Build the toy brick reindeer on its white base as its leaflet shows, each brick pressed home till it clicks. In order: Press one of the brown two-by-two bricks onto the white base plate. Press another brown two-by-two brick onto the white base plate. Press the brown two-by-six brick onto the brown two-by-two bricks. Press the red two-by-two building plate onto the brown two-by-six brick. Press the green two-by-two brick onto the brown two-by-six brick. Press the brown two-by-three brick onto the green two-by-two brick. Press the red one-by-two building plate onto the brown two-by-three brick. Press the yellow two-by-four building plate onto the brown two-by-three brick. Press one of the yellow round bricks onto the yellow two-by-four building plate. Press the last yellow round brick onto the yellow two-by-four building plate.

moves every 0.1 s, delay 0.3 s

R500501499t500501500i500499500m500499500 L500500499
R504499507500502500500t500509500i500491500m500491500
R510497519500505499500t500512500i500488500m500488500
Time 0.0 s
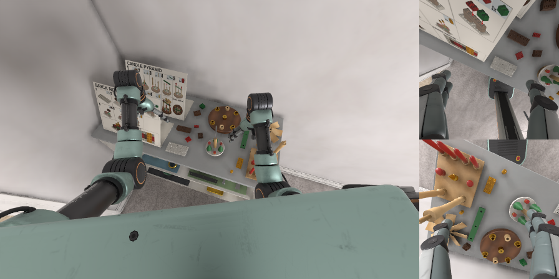C561 R543660341500600500401500489126t500425646i512574647m488574647e550629266 L429649356500600500599500511126t500575645i512426647m488426647e437615281

R518495535500511499500t500511500i500489500m500489500
R524493547500519499500t500508499i500490499m500490499
R533493546500526499500t500507500i500489500m500489500
R543497533500531499500t500506500i500489500m500489500
R552503514501533499500t500506500i500488500m500488500
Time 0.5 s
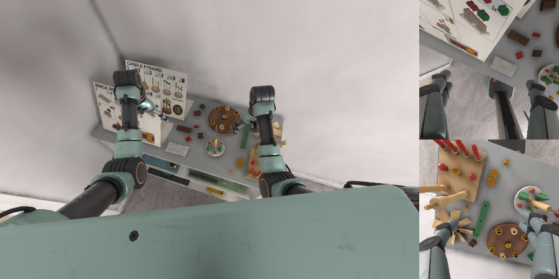C561 R549658354501600499400501504104t500438646i512560647m488560647e556624279 L429649356500600500599500511126t500575645i512426647m488426647e437615281

R557506501501534499500t500507500i500489500m500489500
R559509490501534500500t500508500i500489500m500489500
R559511484501535500500t500508500i500488500m500488500
R559513479501535500500t500508500i500488500m500488500
R558514476501534500500t500509500i500490500m500490500 L500501499
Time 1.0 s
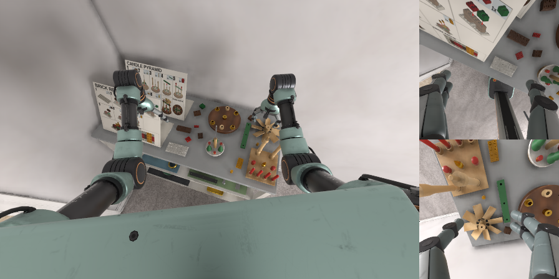C561 R575659362502600498419503558078t500448646i512543647m488543647e576618285 L429649356500600500599500511126t500575645i512426647m488426647e436615281

R558515472501534499500t500509500i500495500m500495500
R557515470501535499500t500510500i500497500m500497500
R555515468501534500500t500504500
R555516467501535501500t500506499i500493499m500493499
R554517466501535501500t500504500i500499500m500499500
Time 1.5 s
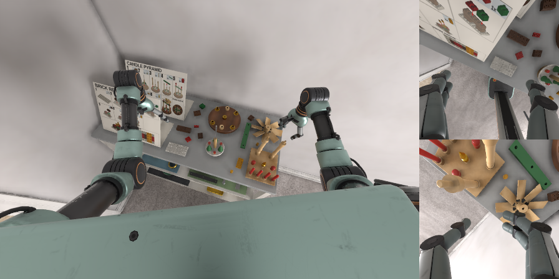C561 R604666350502600499467502594053t500461646i512531647m488531647e601614271 L429649356500600500599500511126t500575645i512426647m488426647e436615280

R552516467501534500500t500505500
R550515468501533500500t500507499i500497499m500497499
R545514471501532501500t500502500i500501500m500501500
R539512476501528501500
R531509482500522500500
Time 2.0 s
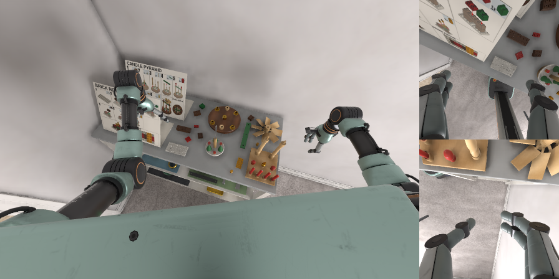C561 R632674334501600499527500596042t500469645i512528647m488528647e620601257 L429649356500600500599500511126t500575645i512426647m488426647e436615281

R520506489500514500500
R509503495500506500500i500501500m500501500
hold
R499500499500500499500
hold
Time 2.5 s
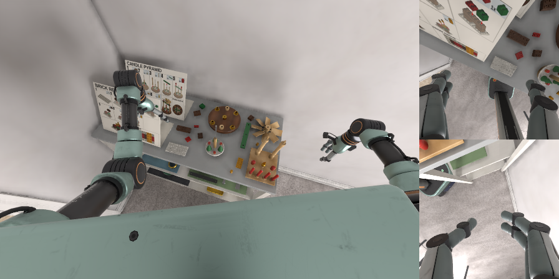C561 R645678326499600500557501582042t500470646i512529647m488529647e625596253 L429649356500600500599500511126t500575645i512426647m488426647e436615281

hold
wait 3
R498501498
hold
hold
hold
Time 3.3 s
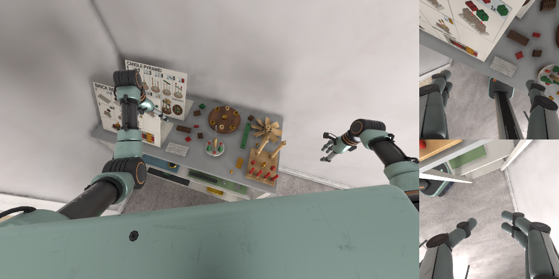C561 R645678326500600500557500582043t500470646i512529647m488529647e625596253 L429649356500600500599500511126t500575645i512426647m488426647e436615281

B500500502
B498499511
B495497528
B491494547
B489493561
B488493565
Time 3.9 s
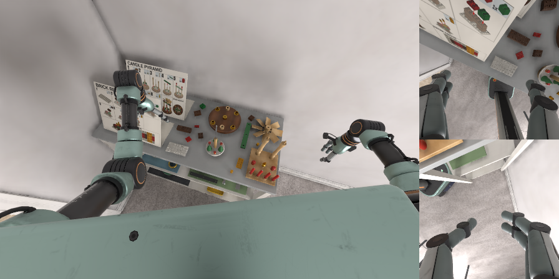C561 R645679326500600500557500582043t500470646i512529647m488529647e624596254 L429649356500600500599500511126t500575645i512426647m488426647e436615279

B488493563
B489493555
B492495542
B497498522
B499499510
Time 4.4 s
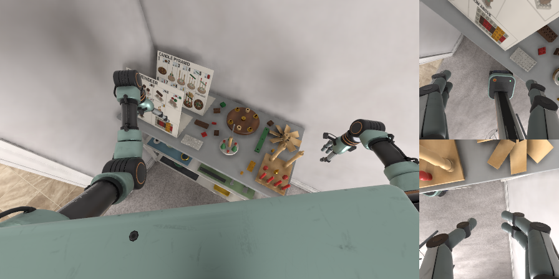C561 R645678326500600500557500582043t500470646i512529647m488529647e625596255 L429649356500600500599500511126t500575645i512426647m488426647e436615279

B498496512
B496492523
B494488535
B493485544
B491482555
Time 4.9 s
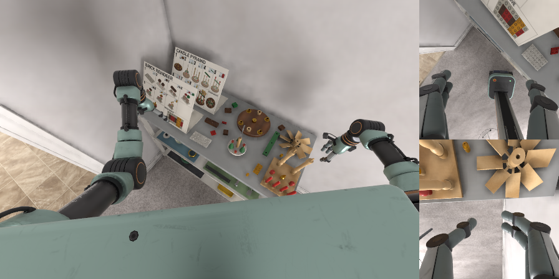C561 R645679325500600500557500582043t500470646i512529647m488529647e625596254 L429649356500600500599500511126t500575645i512426647m488426647e437615279

B490479563
B489477571
B489475575
B488473582
B487472584
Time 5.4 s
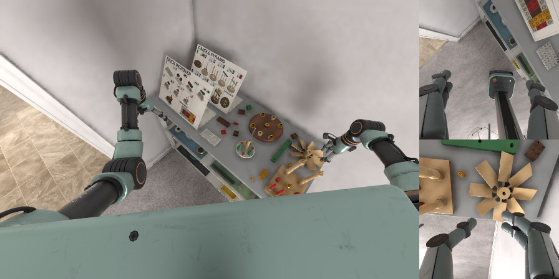C561 R645678326500600500557500582043t500470646i512529647m488529647e625596255 L429649356500600500599500511126t500575645i512426647m488426647e436615278

B487472586
B488472584
B488473580
B488474577
B489477571
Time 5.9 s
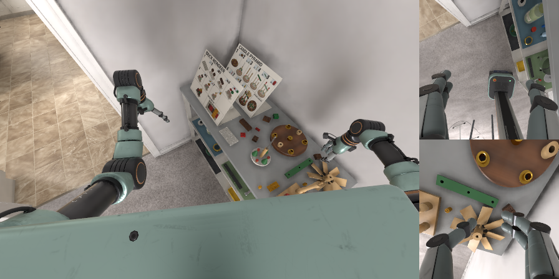C561 R645678326500600500557500582043t500470646i512529647m488529647e625596256 L429649356500600500599500511126t500575645i512426647m488426647e436615278

B491479564
B491481557
B492484549
B494488538
B496492526
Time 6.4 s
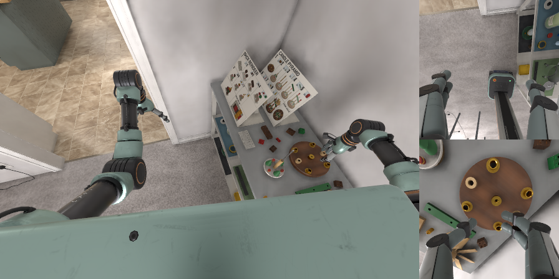C561 R645679326500600500557500582043t500470646i512529647m488529647e625596255 L429649356500600500599500511126t500575645i512426647m488426647e436615279

B498495514
hold
hold
hold
hold
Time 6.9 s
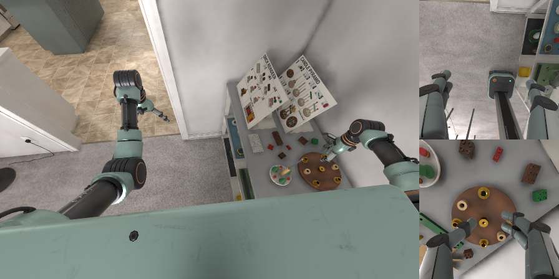C561 R645679326500600500557500582043t500470646i512529647m488529647e625596253 L429649356500600500599500511126t500575645i512426647m488426647e436615281

hold
R506504488501507500500
R514508477501515500500
R523511467502524500500
R529512461502529501500
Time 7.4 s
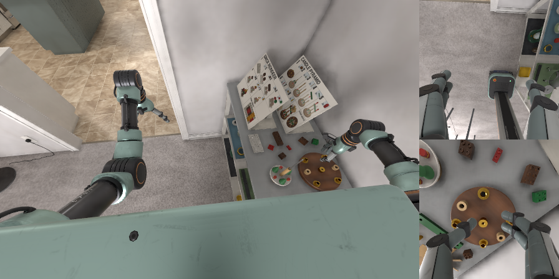C561 R645679326500600500558500582043t500470646i512529647m488529647e626595252 L429649356500600500599500511126t500575645i512426647m488426647e436615281

R532513456501533501500
R532513453501534501500
R530512452500534501500
R528510452500533501500
R526509451499533500500
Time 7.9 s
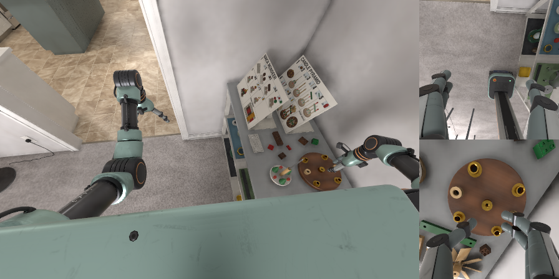C561 R659684307500600502589499546043t500469646i512529647m488529647e632583243 L429649356500600500599500511126t500575645i512426647m488426647e436615281

R523508452499533500500
R518507457499530500500
R512508464498526500500
R507511472498519500500
R502513480499513500500
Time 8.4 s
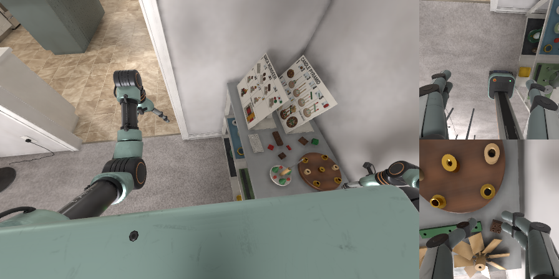C561 R672689283500600502599500489043t500469646i512529647m488529647e635575239 L429649356500600500599500511126t500575645i512426647m488426647e436615281

R500510490500506500500
R500504496
hold
hold
hold
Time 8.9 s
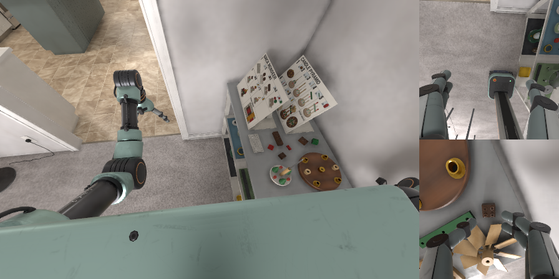C561 R675694273500600500593500464043t500469646i512529647m488529647e633579235 L429649356500600500599500511126t500575645i512426647m488426647e436615281

hold
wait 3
R500510501
R501519502
R500525501
R500524500
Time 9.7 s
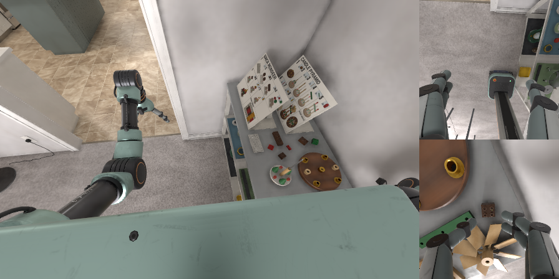C561 R675694273500600500594500465043t500469646i512529647m488529647e633581235 L429649356500600500599500511126t500575645i512426647m488426647e436615281

R499520499
R499515499500500499500
hold
hold
hold
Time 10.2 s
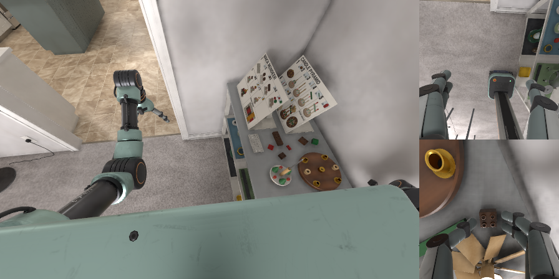C561 R675704273500600500594500465043t500469646i512529647m488529647e626596238 L429649356500600500599500511126t500575645i512426647m488426647e436615281

R500501499
hold
hold
Rt500504500i500496500m500496500
Rt500512500i500488500m500488500
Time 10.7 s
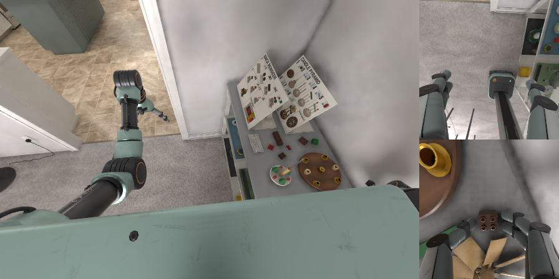C561 R675706273500600500594500465043t500469646i512529647m488529647e625596239 L429649356500600500599500511126t500575645i512426647m488426647e436615281

Rt500512500i500488500m500488500
Rt500503499i500498499m500498499
Rt500509496i500493497m500493497
Rt500519492i500487495m500486495
R499500500t500524490i500482494m500482494
R500496500
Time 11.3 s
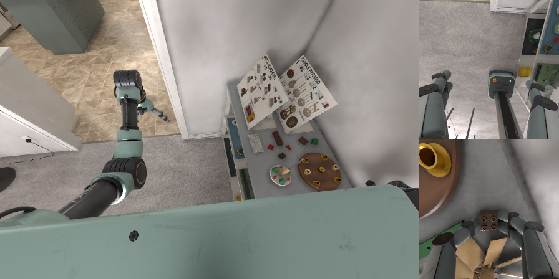C561 R675706273500600500594500465029t500476646i512523647m488523647e625596239 L429649356500600500599500511126t500575645i512426647m488426647e436615281

R500491500i500481494m500481494
R497484504
R492478510500498500500
R485475521500497500500
R478474532500496500500
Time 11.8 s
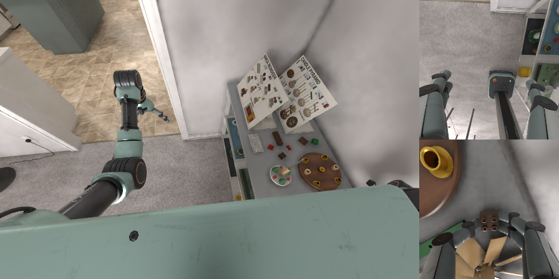C561 R675703274500600500593500464026t500479645i512521646m488521646e628592237 L429649356500600500599500511126t500575645i512426647m488426647e436615281

R473475540500495501500
R472476542500494501500
R474479539500495500500
R476481536500496500500
R480484529500497501500
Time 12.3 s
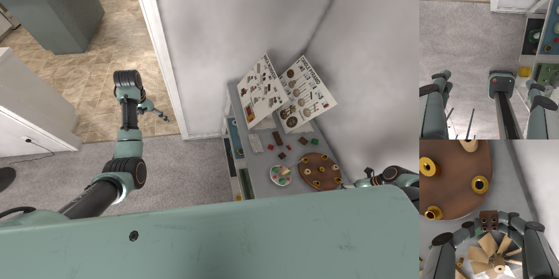C561 R665691288500600499596500471026t500479645i512521646m488521646e634578240 L429649356500600500599500511126t500575645i512426647m488426647e436615281

R485487523501497501500
R491493513
hold
R499501499500500500500
hold
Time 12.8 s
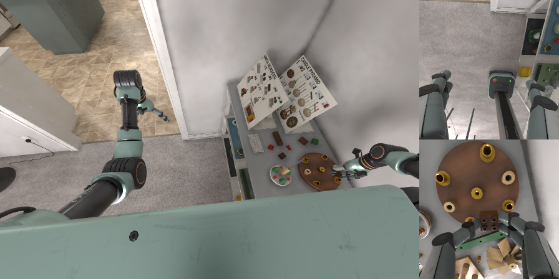C561 R655682304500600500597500477026t500479645i512521646m488521646e635576244 L429649356500600500599500511126t500575645i512426647m488426647e436615281

hold
B501500501
B508504507
B521511519
B535519532
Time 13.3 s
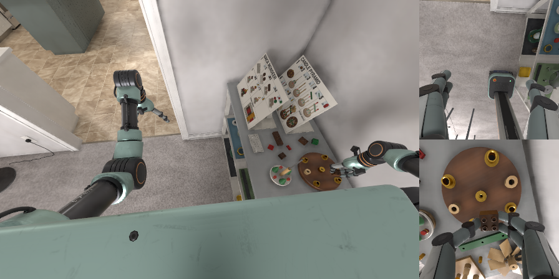C561 R655682304500600500597500477026t500479645i512521646m488521646e635576244 L429649356500600500599500511126t500575645i512426647m488426647e436615281

B545524541
B550527545
B549527544
B541522537
B530516528
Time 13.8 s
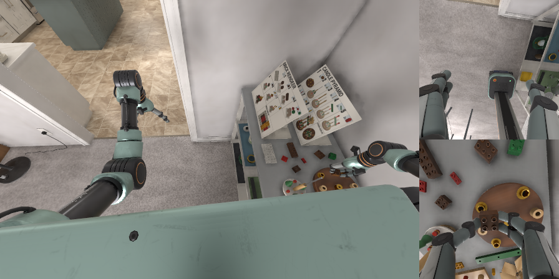C561 R655682304500600500597500477026t500479645i512521646m488521646e635576244 L429649356500600500599500511126t500575645i512426647m488426647e436615280

B514507514
hold
hold
R502501497
hold
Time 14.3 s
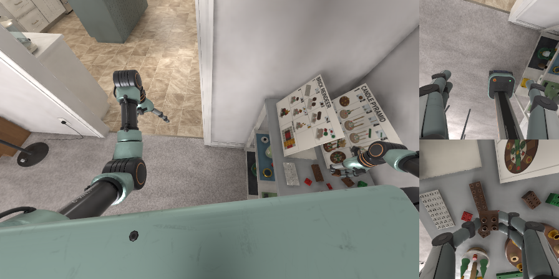C561 R656681303500600500597499477026t500479645i512521646m488521646e636575243 L429650355500600500599500511126t500575645i512426647m488426647e437615279

hold
hold
hold
hold
hold
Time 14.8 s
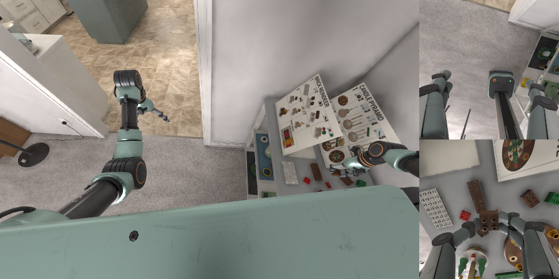C561 R655682304500600500597500477026t500479645i512521646m488521646e635576243 L429650356500600500599500511126t500575645i512426647m488426647e437615280

hold
R485506499500498500500
R470511498500497499500
R454516498500495499500
R446518498500493499500
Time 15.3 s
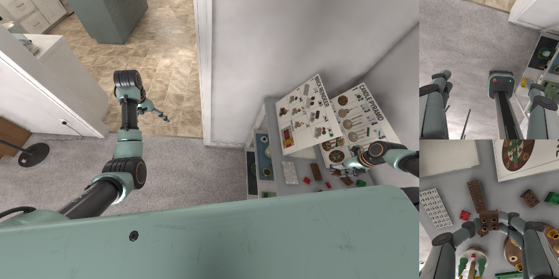C561 R653682304500600500598500478026t500479645i512521646m488521646e635576244 L429649356500600500599500511126t500575645i512426647m488426647e436615281

R440520499501492500500
R439521499501493500500
R445521499501494499500
R453522499500494499500
R467522499
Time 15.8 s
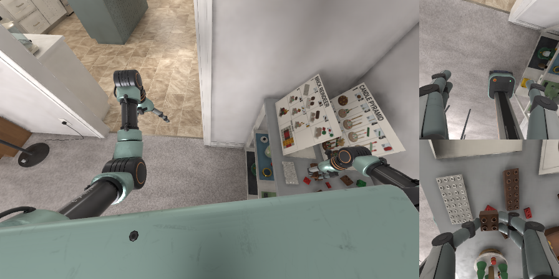C561 R627692304501600500599499489026t500479645i512521646m488521646e628591236 L429649356500600500599500511126t500575645i512426647m488426647e436615281

R480521500500498500500
R491514499
R497506499500499500500
R500501499
hold
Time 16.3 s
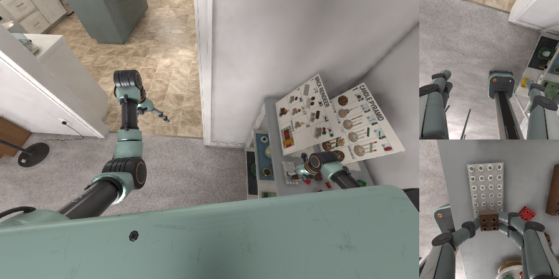C561 R612701304502600500600498495026t500479645i512521646m488521646e615609232 L429649356500600500599500511126t500575645i512426647m488426647e436615281

hold
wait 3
R501502500
R501503500500501500500
R501504500
R500505499
